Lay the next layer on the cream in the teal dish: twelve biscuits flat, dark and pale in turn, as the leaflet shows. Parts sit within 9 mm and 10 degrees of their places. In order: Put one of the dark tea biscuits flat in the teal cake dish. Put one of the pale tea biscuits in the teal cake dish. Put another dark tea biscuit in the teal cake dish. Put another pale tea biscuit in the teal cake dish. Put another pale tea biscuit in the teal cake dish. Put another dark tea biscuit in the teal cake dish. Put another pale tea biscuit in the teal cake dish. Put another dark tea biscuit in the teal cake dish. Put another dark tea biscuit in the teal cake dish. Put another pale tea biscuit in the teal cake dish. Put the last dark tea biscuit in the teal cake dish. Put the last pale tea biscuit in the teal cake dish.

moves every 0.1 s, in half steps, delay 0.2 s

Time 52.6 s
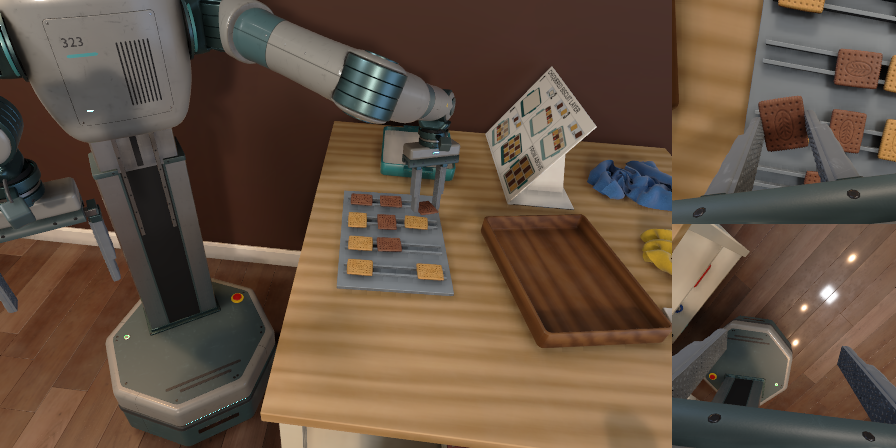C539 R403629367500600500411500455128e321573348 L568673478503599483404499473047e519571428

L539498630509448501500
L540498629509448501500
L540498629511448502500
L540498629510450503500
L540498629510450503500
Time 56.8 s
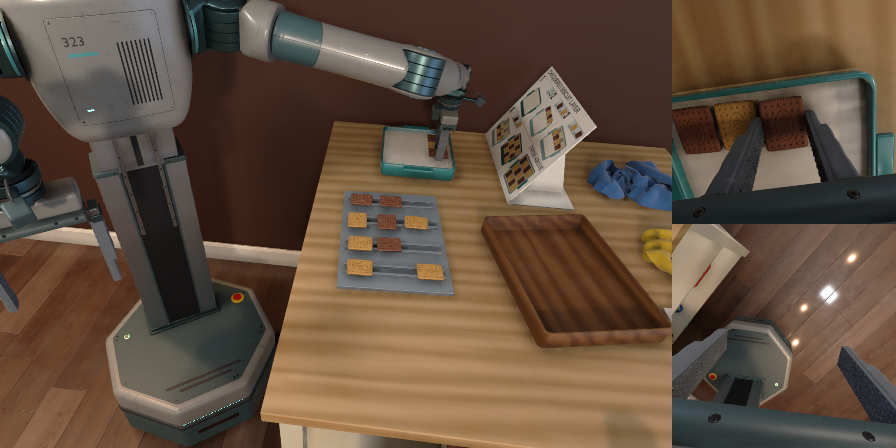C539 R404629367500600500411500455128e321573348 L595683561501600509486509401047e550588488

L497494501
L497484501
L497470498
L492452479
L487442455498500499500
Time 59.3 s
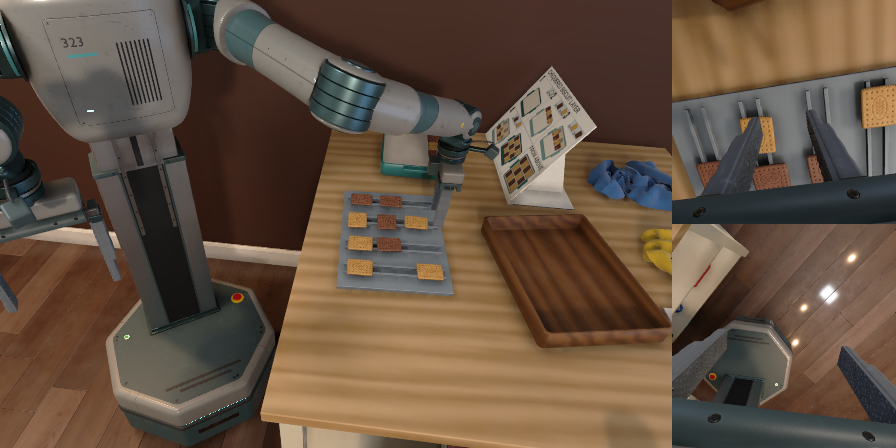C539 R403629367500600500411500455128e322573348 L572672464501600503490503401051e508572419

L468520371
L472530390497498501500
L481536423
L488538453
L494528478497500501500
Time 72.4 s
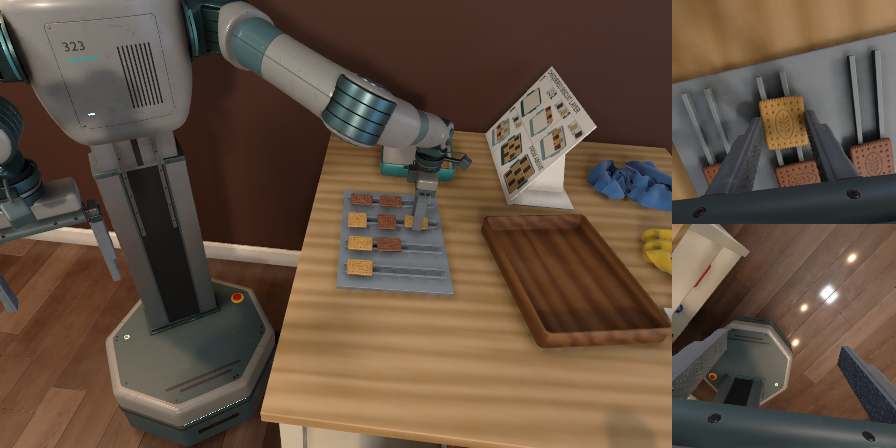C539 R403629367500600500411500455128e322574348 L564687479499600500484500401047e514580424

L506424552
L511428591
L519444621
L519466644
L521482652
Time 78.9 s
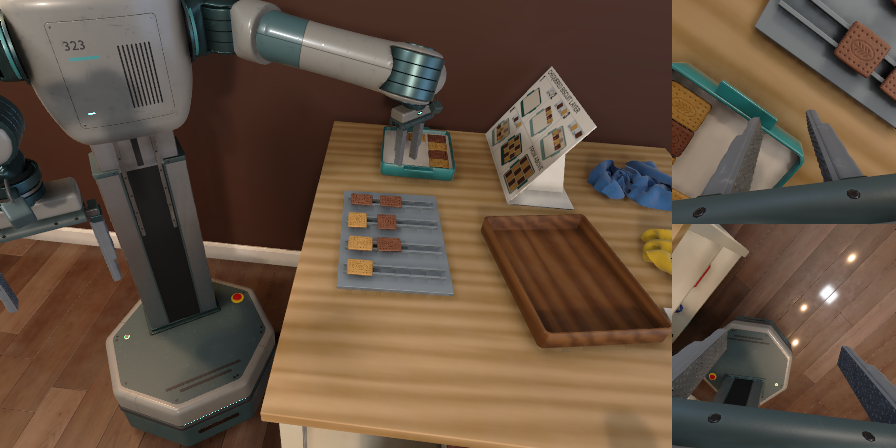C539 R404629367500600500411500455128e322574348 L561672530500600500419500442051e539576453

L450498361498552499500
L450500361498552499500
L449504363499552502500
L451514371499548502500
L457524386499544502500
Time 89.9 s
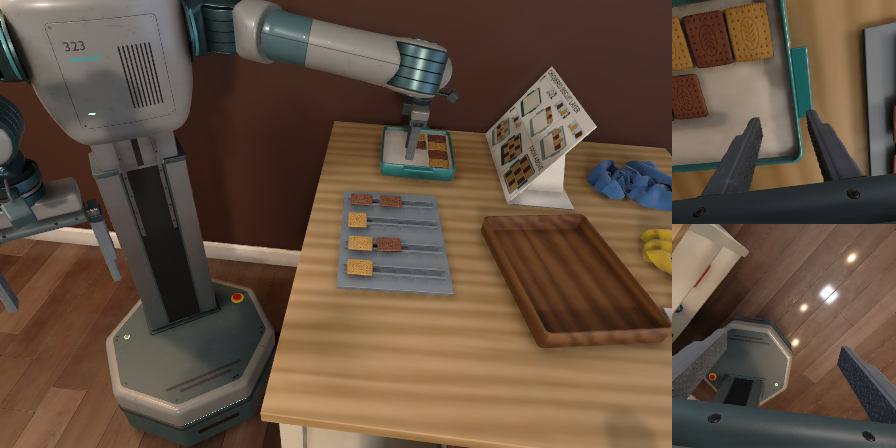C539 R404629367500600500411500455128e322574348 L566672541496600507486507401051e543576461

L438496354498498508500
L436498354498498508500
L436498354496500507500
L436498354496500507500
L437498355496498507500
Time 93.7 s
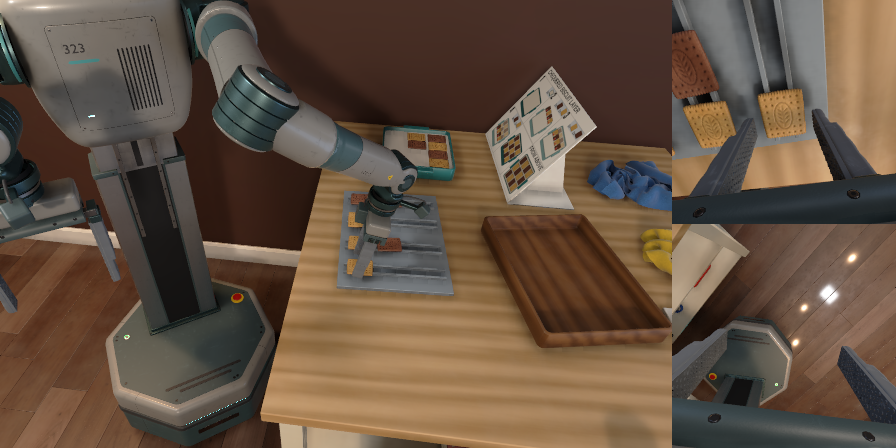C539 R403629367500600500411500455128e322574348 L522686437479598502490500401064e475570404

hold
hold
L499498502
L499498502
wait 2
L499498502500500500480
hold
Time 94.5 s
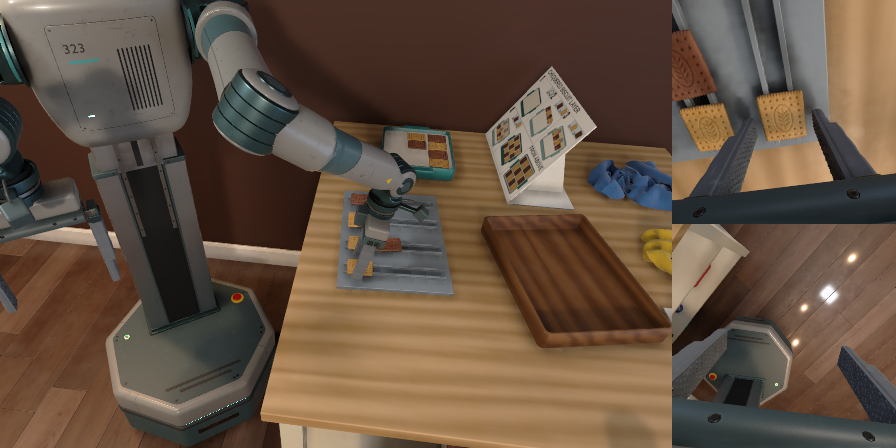C539 R403629367500600500411500455128e322574348 L521687437479598502489500401064e475572404

hold
hold
L501492503
L501478503500500500497
L504458509
L509436524
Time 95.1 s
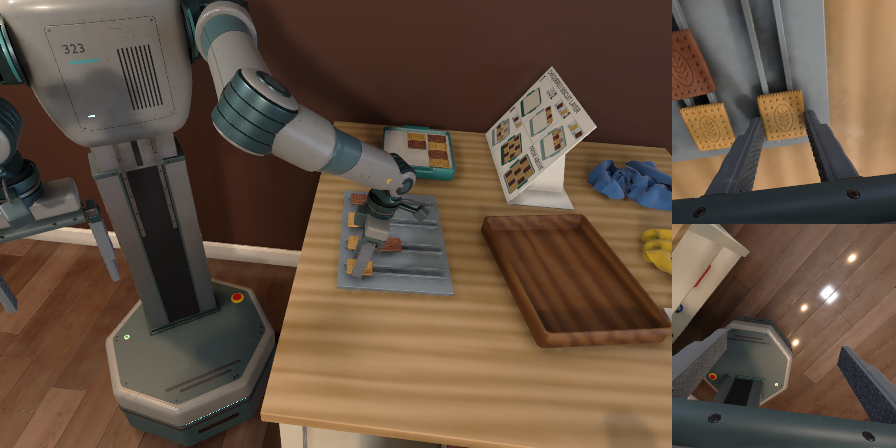C539 R403629367500600500411500455128e322574348 L521687437479598502489500401047e475572403

L522426553502500501500
L537430587
L548448615503502502500e581476528
L557468634504502500500
L559484643
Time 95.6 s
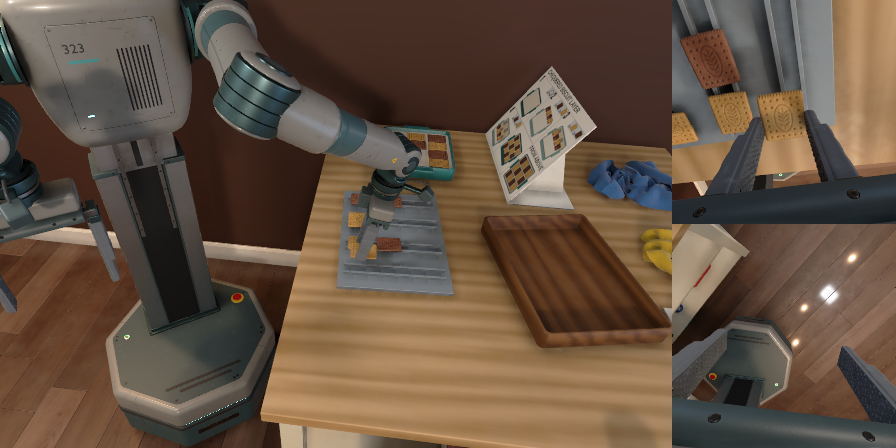C539 R403629367500600500411500455128e322574348 L524676443479598503489501401047e477565404

L561494648
L561496648503502499500
L561496648
L561498648505502499500
L561498648e605528577
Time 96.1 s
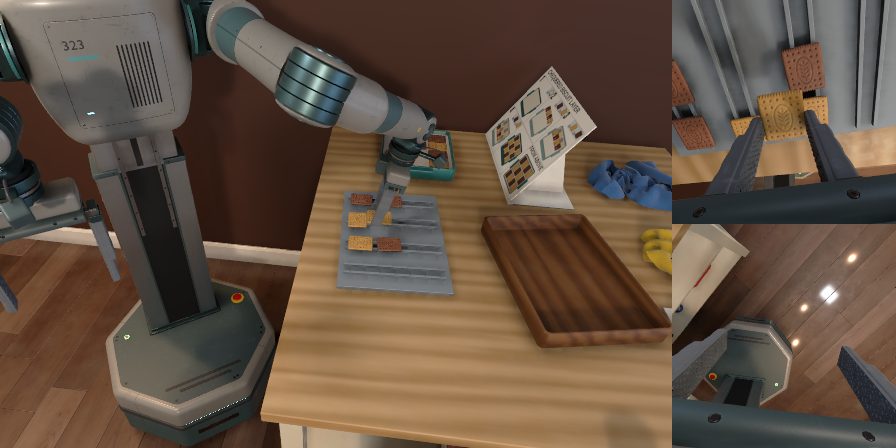C539 R403629367500600500411500455128e322574348 L535672469479598505488502401047e498566413

L561498648e604526583
L562498646504502498500e600524590
L561498648e595524594
L561498648504502498500e589530600
L559498647e585526604
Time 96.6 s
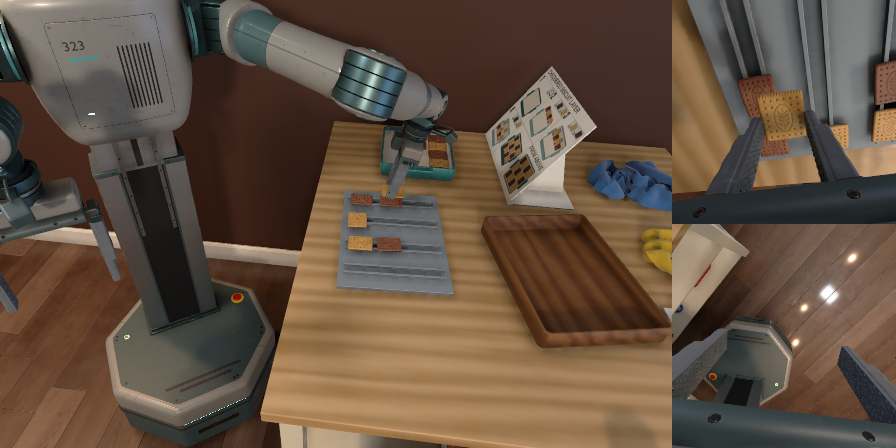C539 R403629367500600500411500455128e322574348 L548672497479598507487504401047e520571429

L559496647505500499500
L559498647
L559498647505502499500
L560498645
L559498647504502498500
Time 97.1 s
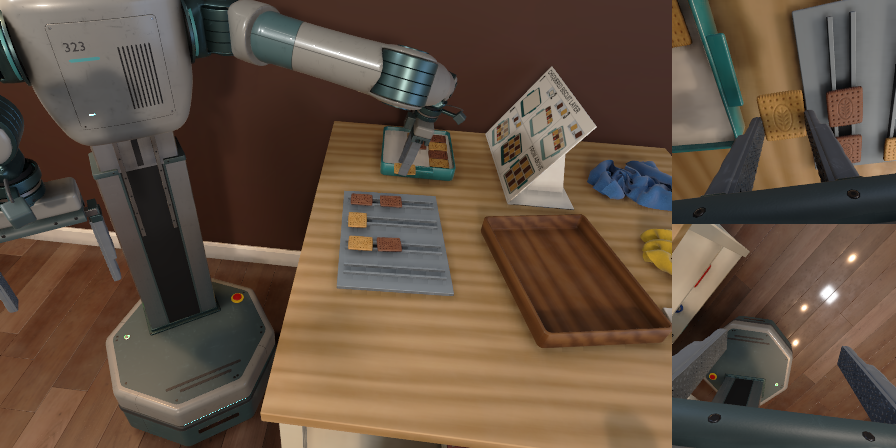C539 R404629367500600500411500455128e322574348 L560672525479597509487507401047e537576450

L557498639
L551498629504500498500
L542498605
L532498580
L519498553
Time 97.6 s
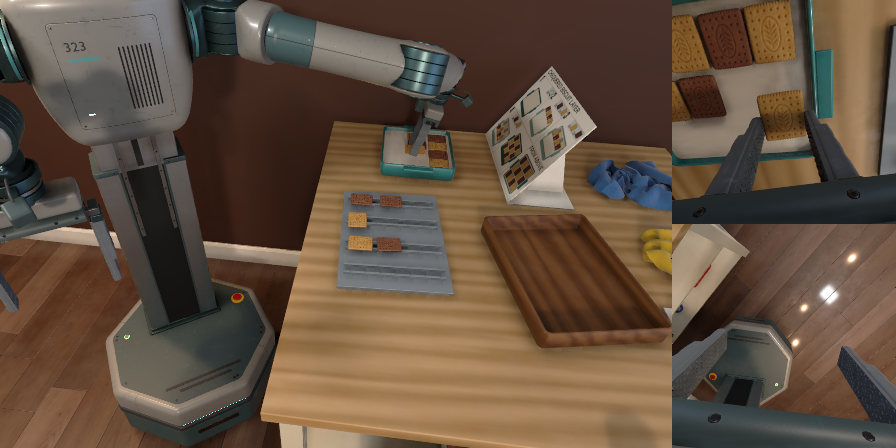C539 R404629367500600500411500455128e322574348 L572673553479597511486508401047e548581474

L510498529501502498500
hold
hold
L498498503501500498500
hold
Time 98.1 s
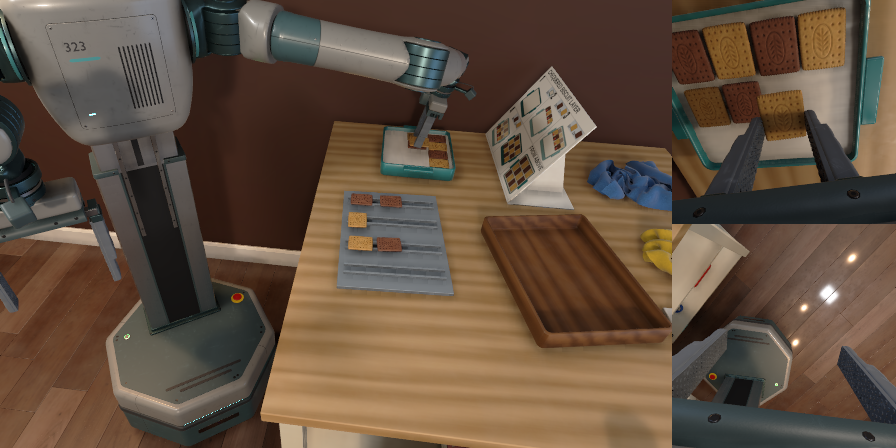C539 R404629367500600500411500455128e321574348 L576673563480597512485509402047e551582484

hold
L497508501
L497520501
L497532498
L497540501501500498500
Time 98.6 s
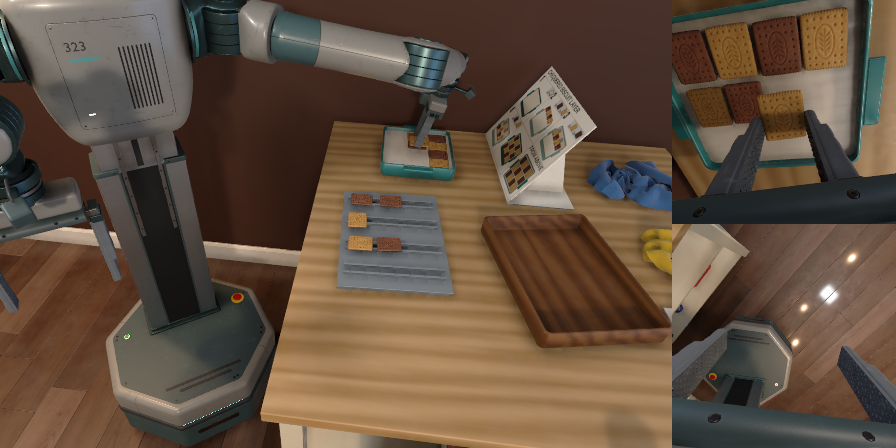C539 R404629367500600500411500455128e322574348 L576673564480597513486510402047e551583484

L498540499
L497534501
L496524500
L497516501
hold
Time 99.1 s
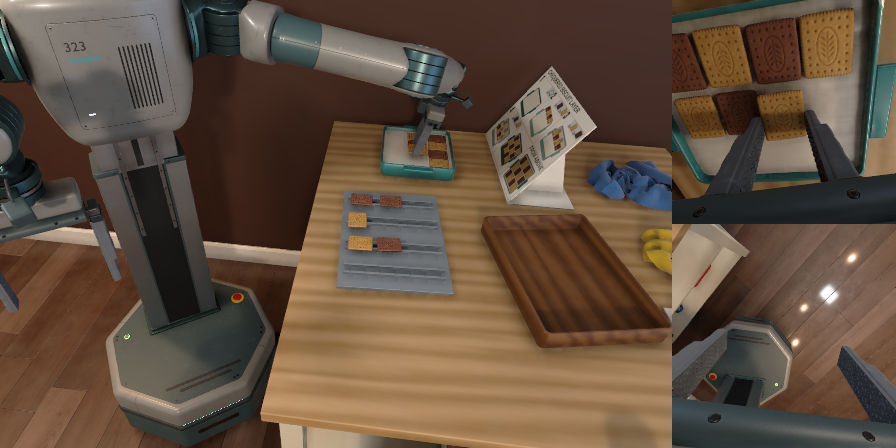C539 R404629367500600500411500455128e322574348 L576680563481597513486510402047e550586485

hold
hold
L497498501
hold
hold
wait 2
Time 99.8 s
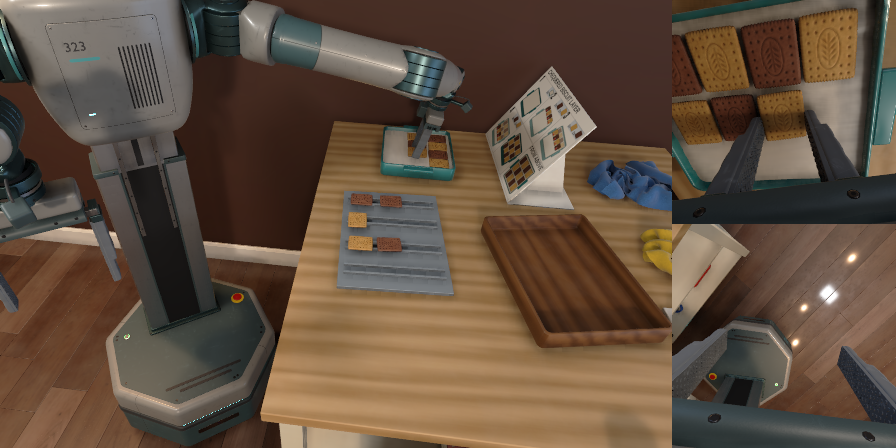C539 R404629367500600500411500455128e322574348 L576683563481597513486510402047e550588485

L496496500
L494496499
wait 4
L497498501500500500504
hold
L497490501
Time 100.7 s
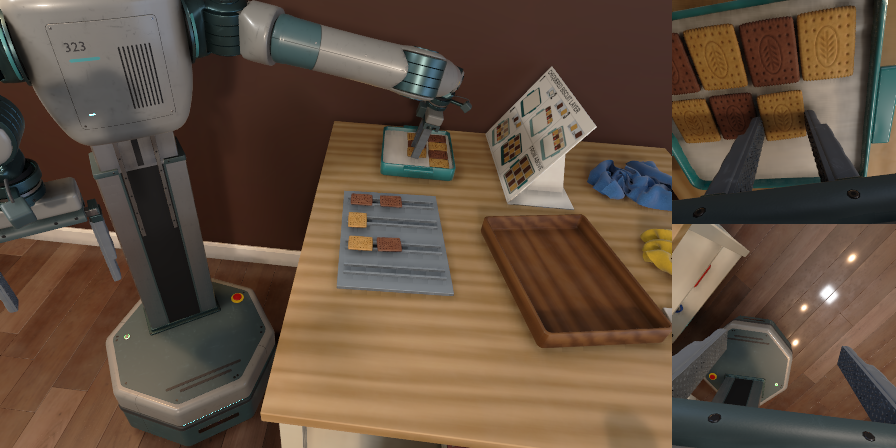C539 R404629367500600500411500455128e322574348 L576683563481597513486510402047e550587485

L497476501
L496460488499498497500
L487446467
L479446434498498496500
L466454401497498493500
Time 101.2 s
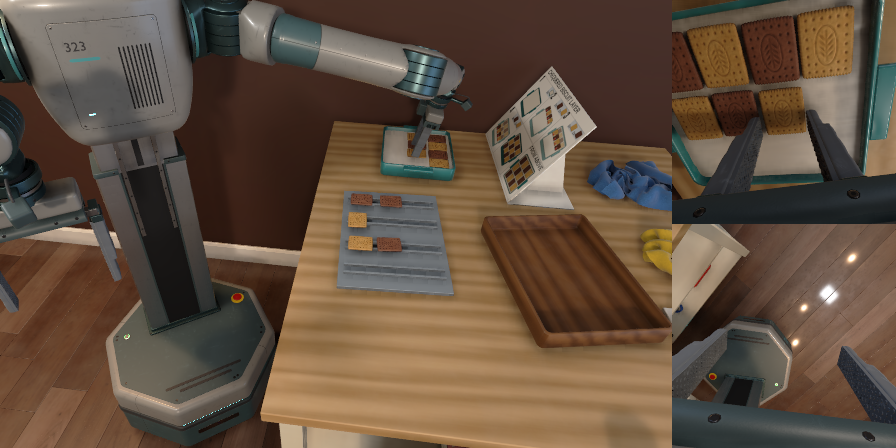C539 R404629367500600500411500455128e322574348 L576680563481597513486510402051e550586484

L459468373495496492500
L455480361495496492500
L452490355494496494500
L452494355494496494500
L450498354494496494500
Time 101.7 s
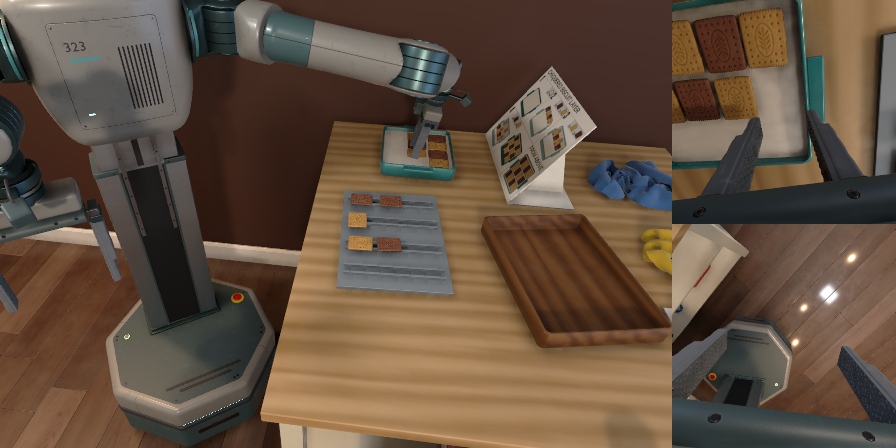C539 R404629367500600500411500455128e322574348 L570672544485598511488509401051e545578466

L450498354497496493500
L451498352495496492500
L451498352494494494500
L451496352494494494500
L452496355494496494500
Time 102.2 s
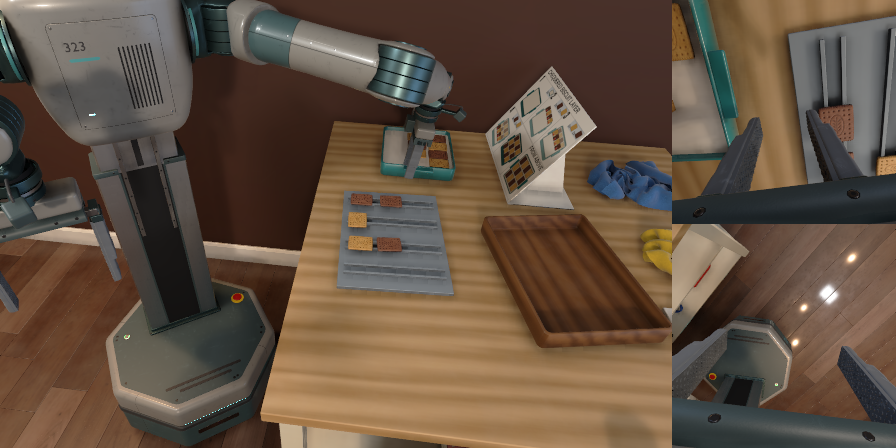C539 R404629367500600500411500455128e322574348 L561672516490599508491507401051e532572442

L450498354495496492500e394470404
L451498352495496492500e390470411
L453500353495496492500e385470415
L453504353494496494500
L454512363494496494500
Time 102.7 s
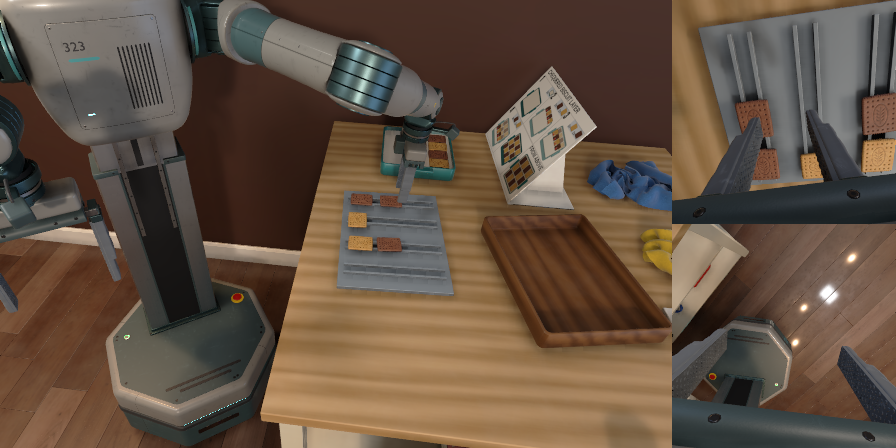C539 R403629367500600500411500455128e322574348 L552672487495600504494504400051e513566423

L460526380494496494500
L468534406
L480540437496498495500
L488534465
L495522485
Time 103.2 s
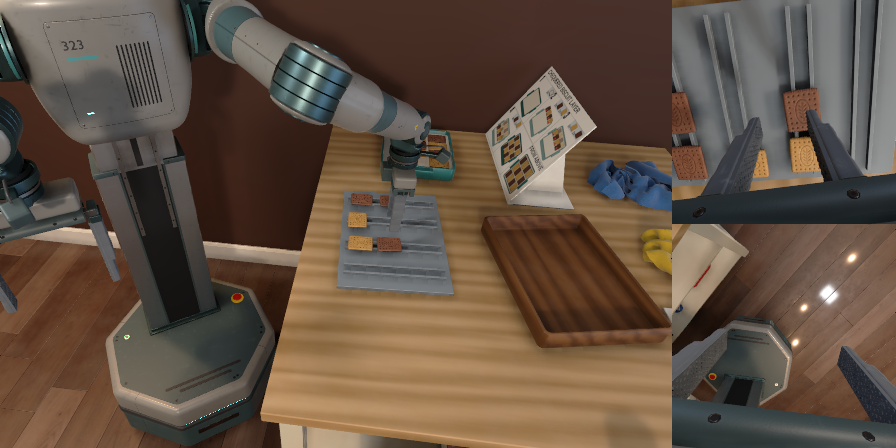C539 R403629367500600500411500455128e322574348 L544675462499600501497501400051e493564411

hold
hold
hold
hold
hold
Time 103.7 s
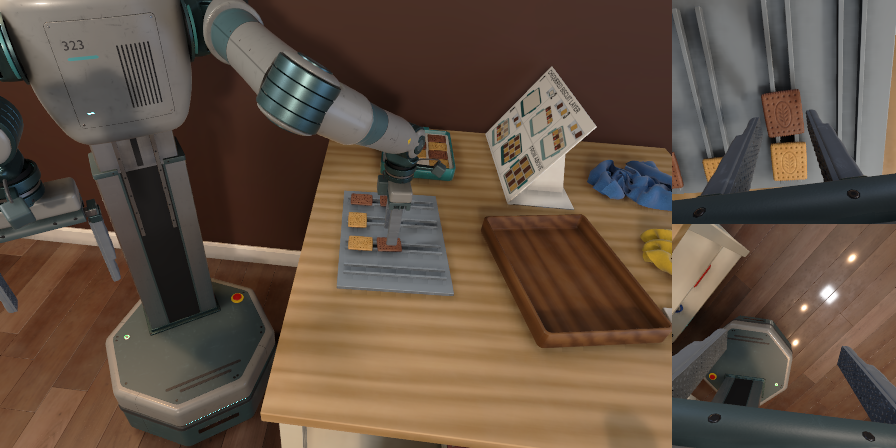C539 R403629367500600500411500455128e322574348 L543680457500600500498500400051e490567409

hold
L501500503
L501500505
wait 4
L499512502500500500513
L500526500
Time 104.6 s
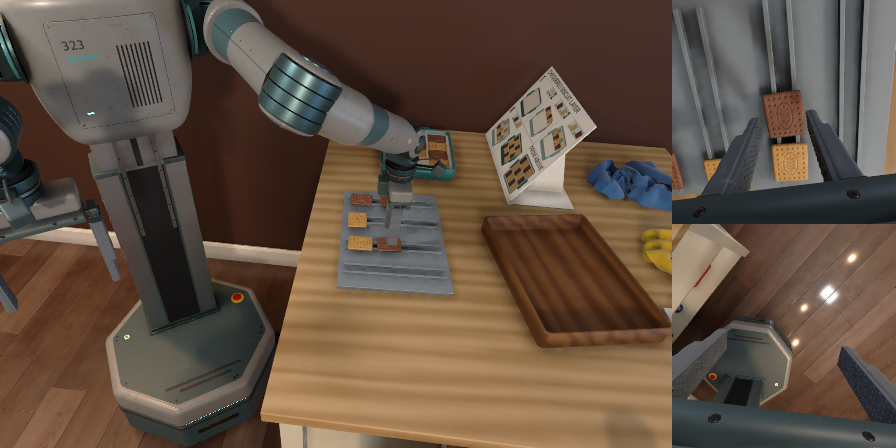C539 R403629367500600500411500455128e322574348 L543680457500600500498500400051e490567409

L498536499
L500536500
L499530502
L499522502
hold
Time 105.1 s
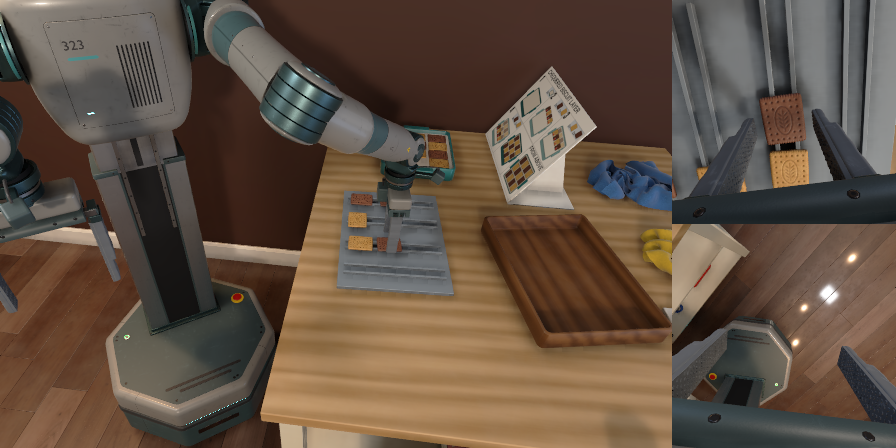C539 R403629367500600500411500455128e322574348 L543685457500600500498500400064e491571409

hold
hold
hold
L499500502500500500480
hold
hold
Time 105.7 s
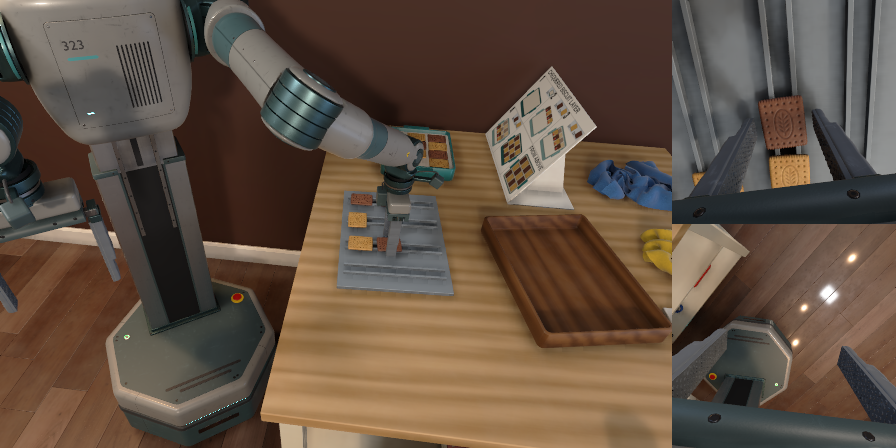C539 R403629367500600500411500455128e322574348 L543687457500600500498500400064e491573410

L499498502
L499496502
L499484502
L500468504
L504446516500502500500
L510430534502504501500
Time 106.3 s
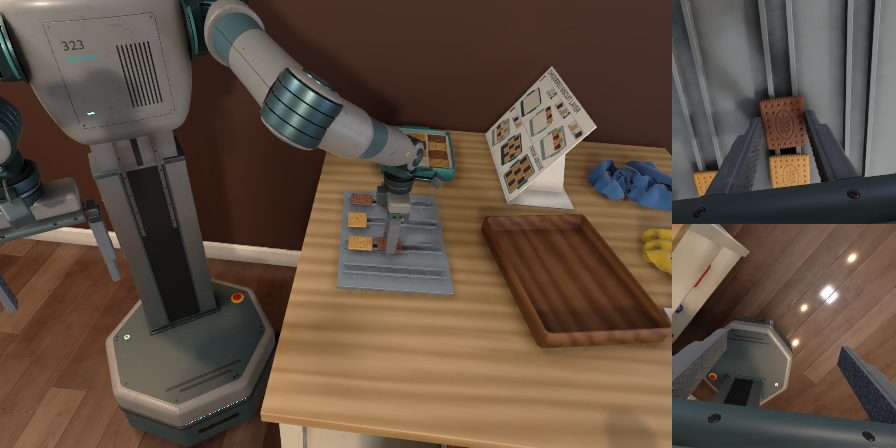C539 R403629367500600500411500455128e322574348 L543687457500600500498500400047e491573409

L522428569
L534436599502504501500e566466535
L541456627504504500500e589484551
L547472640504506500500e602500563
L548486645e605516570
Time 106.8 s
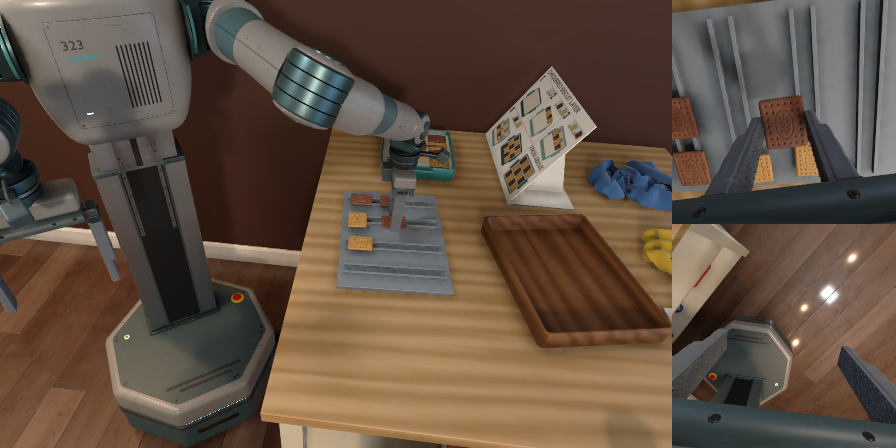C539 R403630367500600500411500455128e322574348 L547675467500600501495501400047e495566412

L549494648504506500500
L549498648
L549498648505506499500
L549498648
L551496649504506498500
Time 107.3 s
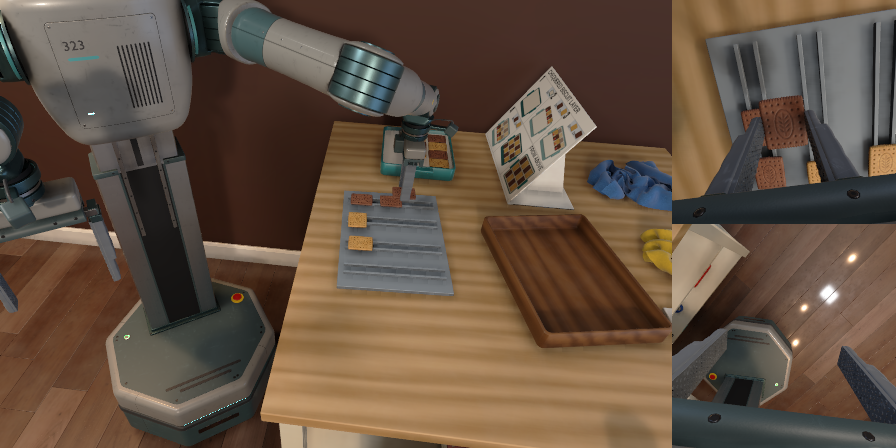C539 R403629367500600500411500455128e322574348 L556672495499600504492503400047e516567425

L549498648504506498500
L549498648504506498500
L550498646505504499500
L548498645505504499500
L544498633505504499500
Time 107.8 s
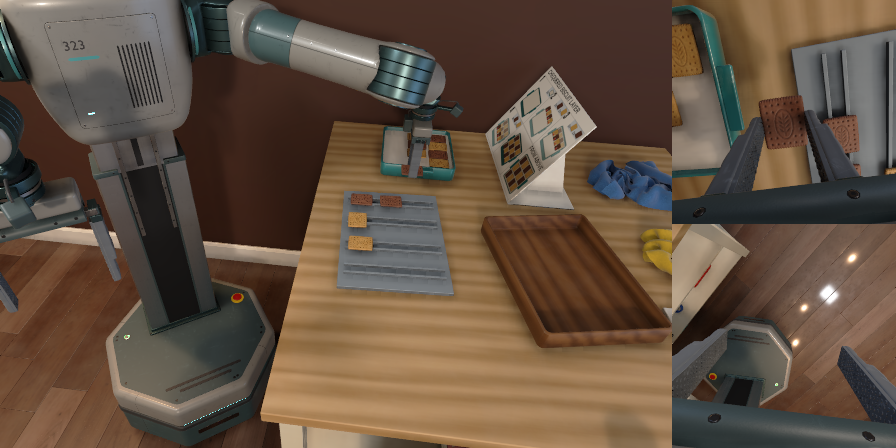C539 R404629367500600500411500455128e322574348 L566673523500600506488506401047e534573445

L539498619504504498500
L528500594
L520502568501502498500
L510502541501502498500
L506500522
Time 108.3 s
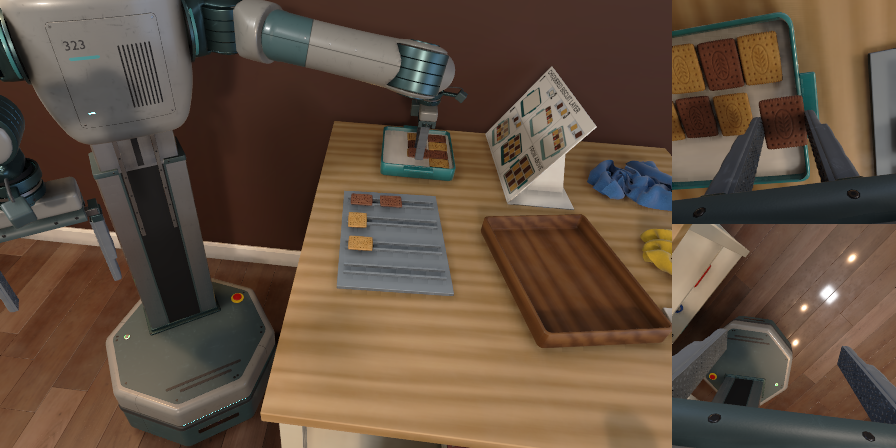C539 R404629367500600500411500455128e322574348 L575673546500600508486508401047e545578465

hold
hold
hold
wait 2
L496496500
hold
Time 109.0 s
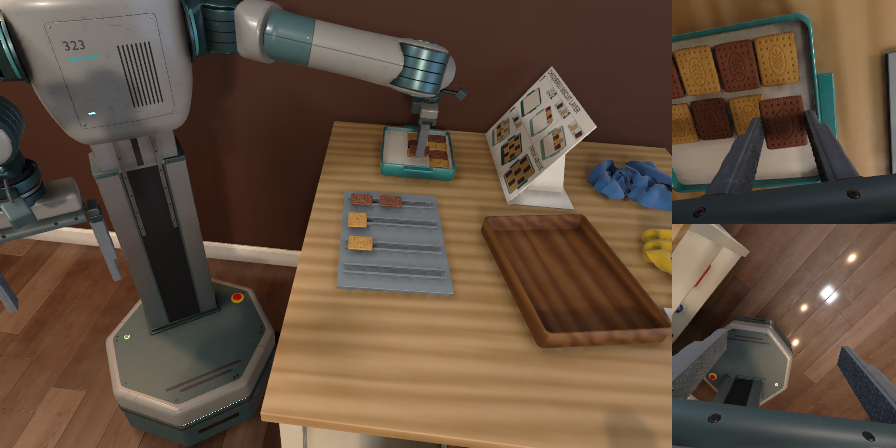C539 R404629367500600500411500455128e322574348 L576673550501600509485509401047e547579470

hold
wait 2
L497508501
L497520501
L497534501
L498540499
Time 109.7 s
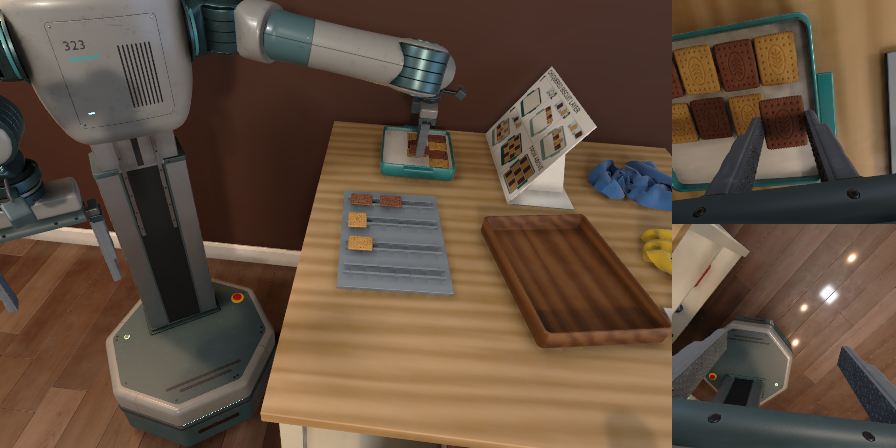C539 R404629367500600500411500455128e322574348 L576673550501600509485509401047e547579469

L497540498
L496534500
L497524501
L497516501
hold
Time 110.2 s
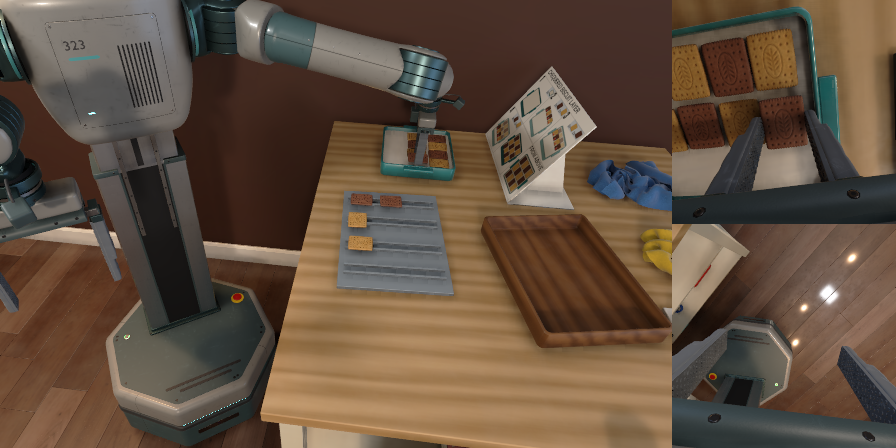C539 R404629367500600500411500455128e322574348 L576681549501600509485509401047e547583470

hold
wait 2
L497498501500500500510
L497498501500500500504
L497496501
L497486501
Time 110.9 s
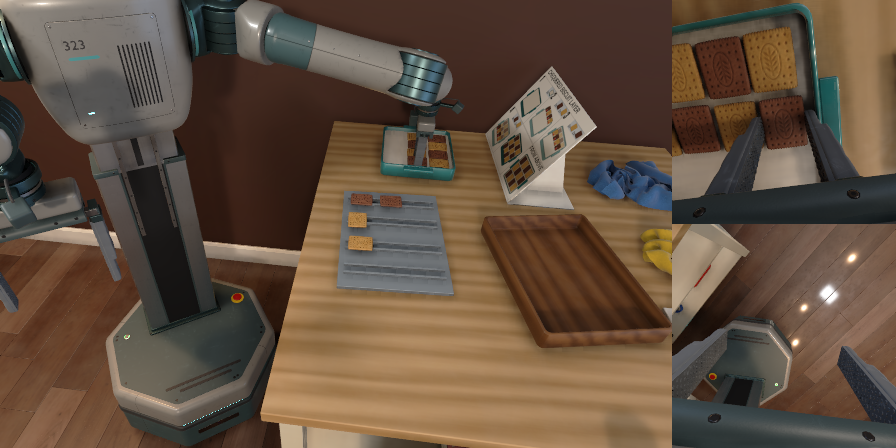C539 R404629367500600500411500455128e322574348 L576683549501600509485509401047e547584471

L497472498
L490454482498498499500
L479442464
L464444436496496500500
L449454414495496501500
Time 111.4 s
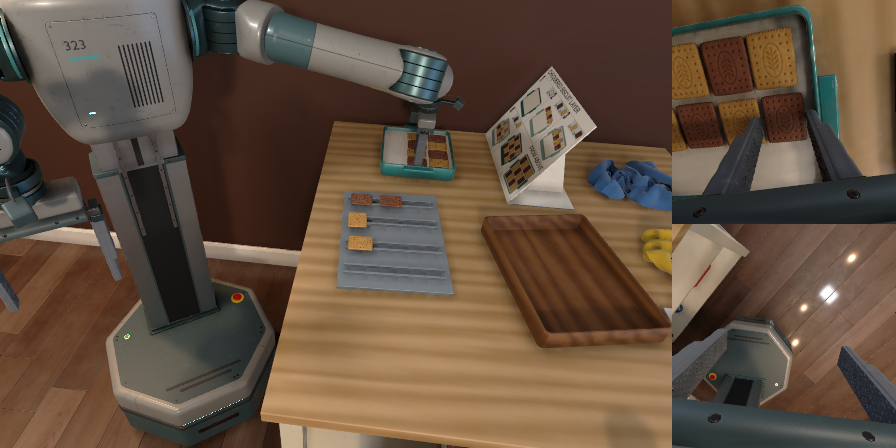C539 R404629367500600500411500455128e322574348 L575680549501600509486509401051e546583470

L439472396493494500500
L435484387493494500500
L433492383495494501500
L433496383495494501500
L430502384495496501500
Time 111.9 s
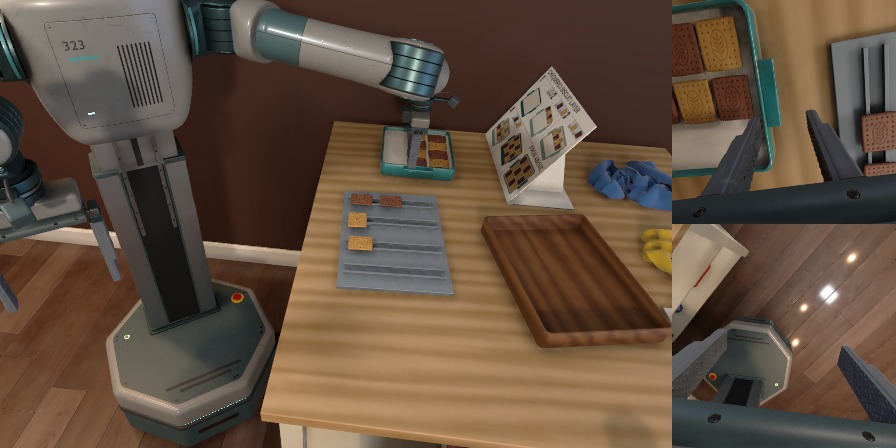C539 R404629367500600500411500455128e322574348 L566673531501600505489505401051e540574455

L433508386495494501500
L438520398495496501500
L447530413495496501500
L463536441495496501500
L478536463
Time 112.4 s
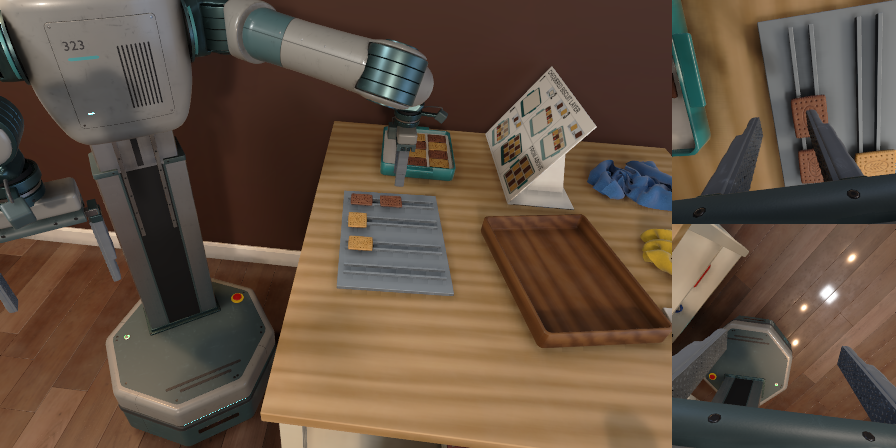C539 R403629367500600500411500455128e322574348 L553674509501600502492502400051e528570438

L487526483
hold
L497504498
hold
hold
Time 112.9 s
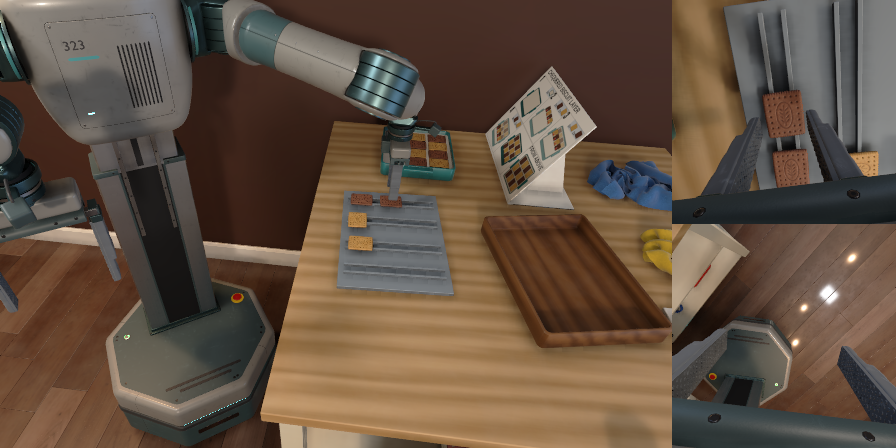C539 R404629367500600500411500455128e322574348 L550680503500600500494500400051e524573433

L499512502500500500513
L499526502
L499536502
L499536502
L499528502497502501500
L497520501
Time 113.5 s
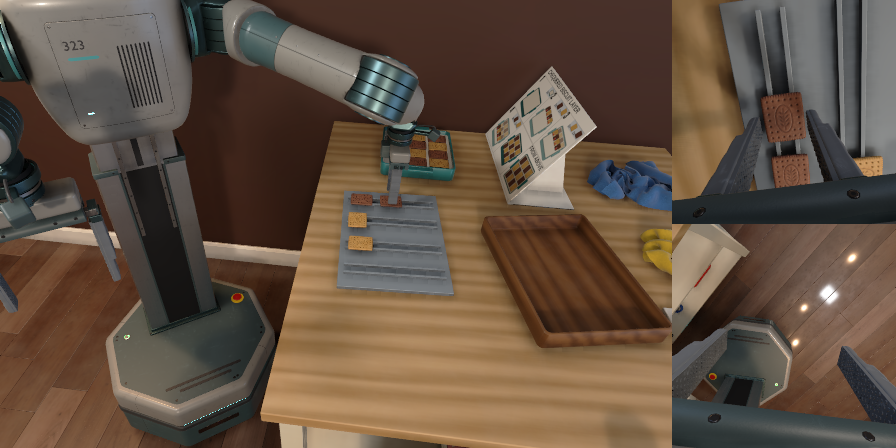C539 R403629367500600500411500455128e322574348 L550684503500600500494500400051e524575433

hold
L499506502500500500500
hold
hold
L497498501
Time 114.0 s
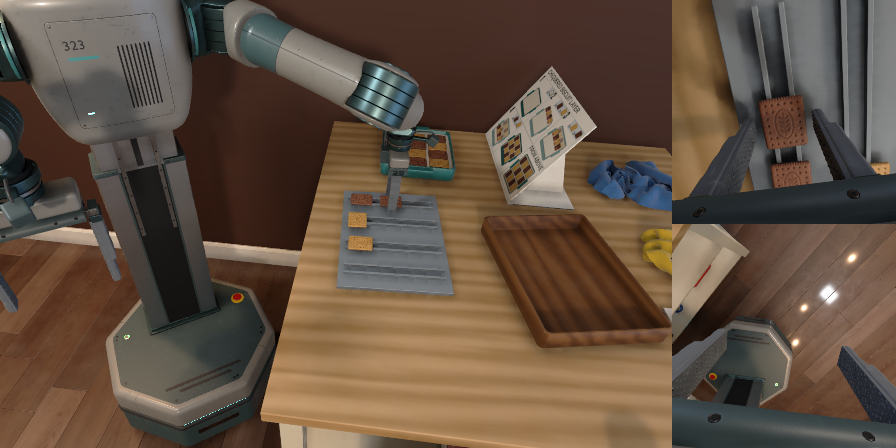C539 R403629367500600500411500455128e322574348 L550687503500600500493500400064e525578434

hold
hold
hold
L499498502500500500480
hold
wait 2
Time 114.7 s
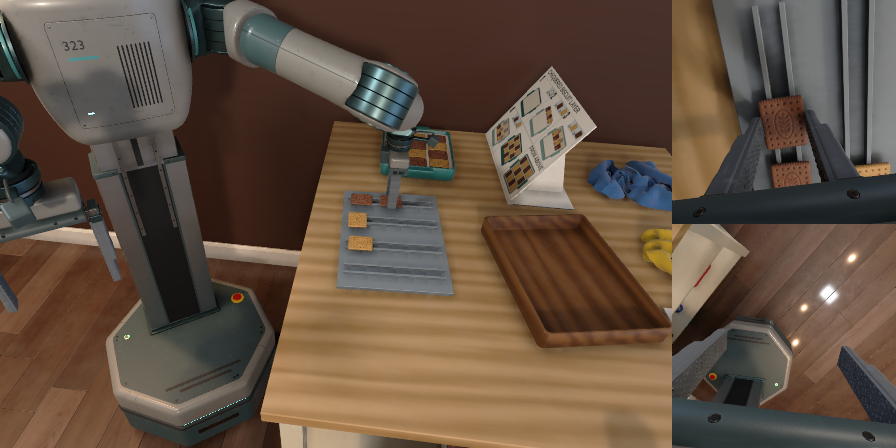C539 R403629367500600500411500455128e322574348 L550687503500600500493500400048e525578434

L497496501500500500496
L497486501
L498470503
L501448514
L503430530498502499500
L508426561
L514434594500502500500
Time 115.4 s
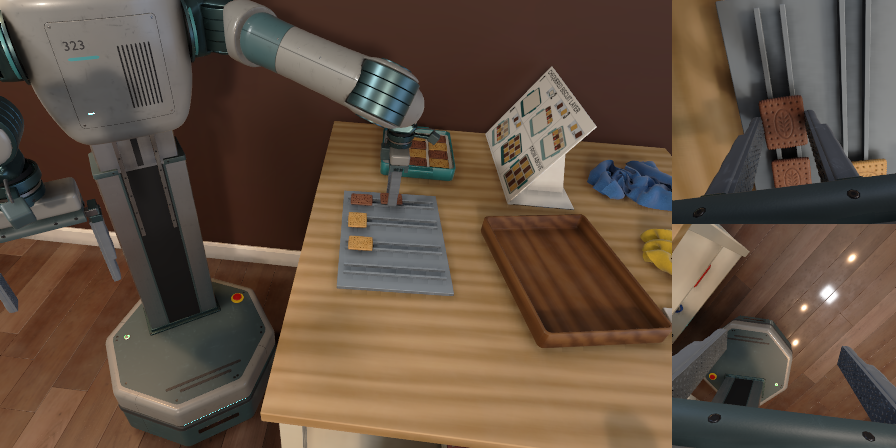C539 R403629367500600500411500455128e322574348 L550684503500600500493500400047e525576434

L517454620500504500500
L519470635
L521484641
L522492643501504498500
L522496643
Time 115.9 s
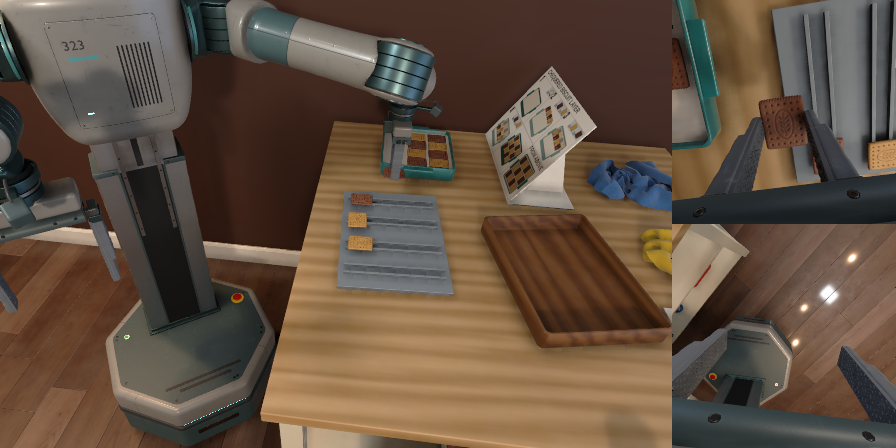C539 R403629367500600500411500455128e322574348 L553673520500600499491499400047e534571446

L521496645501504498500
L519498644
L519498644
L519498644501502498500
L521496645501504498500
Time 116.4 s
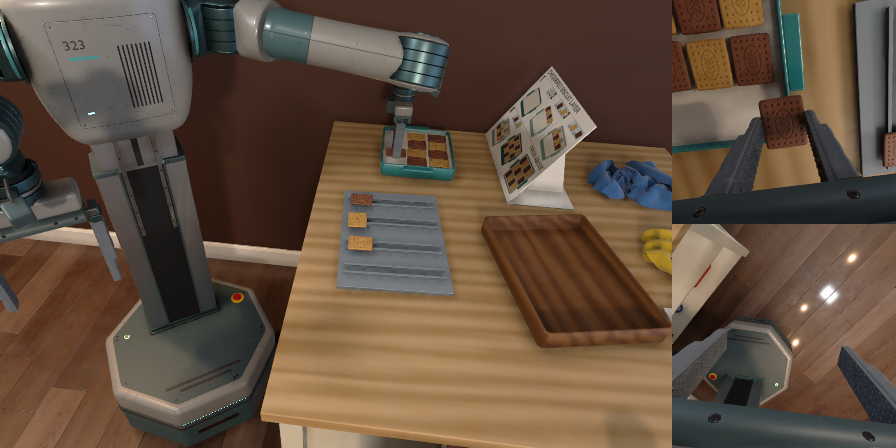C539 R404629367500600500411500455128e322574348 L557672547500600499489499401047e547576469

L522496643
L520498642501504498500
L518500630
L516500614501502498500
L512502589
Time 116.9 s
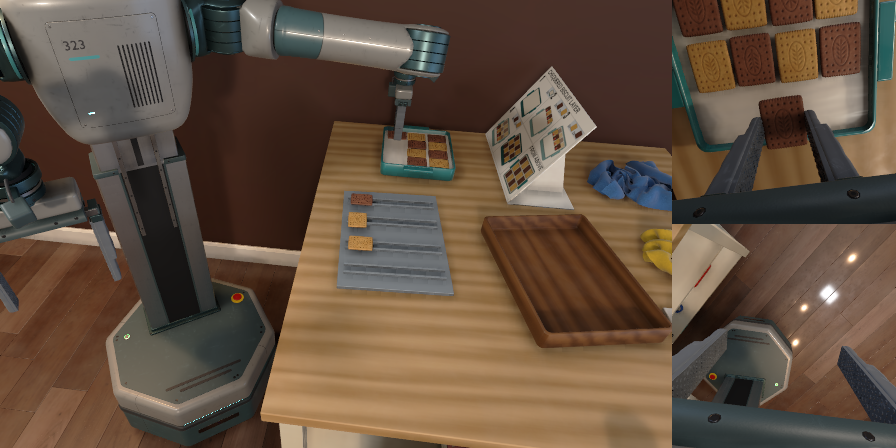C539 R404629367500600500411500455128e321574348 L562673574500600499487499401047e553579496

L508504565501502498500
L504504540
hold
hold
hold
